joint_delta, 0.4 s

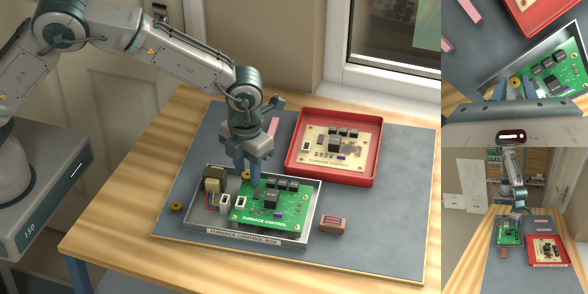R joints -7 35 13 91 -10 54 -43, 593 151 54, 1 0 -100, 91 -40 1, 34. Torso joints 512. Base. Camera 1000 -872 1122, -31 68 -67, 93 37 -5

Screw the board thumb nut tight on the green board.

R584516621501415511061500 B500500500
